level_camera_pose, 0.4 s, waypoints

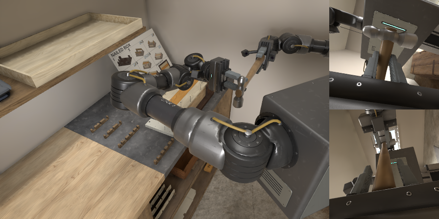R 312 433 788, -51 -9 -86, -5 100 -7, 54. L 212 418 631, 64 -3 -77, -4 100 -8, 24. Base. Camera 1589, -5 62 78, 100 9 0
R578608447449491414495600493054 L553605408564497423496600492024 B500500500

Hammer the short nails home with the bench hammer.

R576608445449491415495600493054 L553605408564496423496600492000
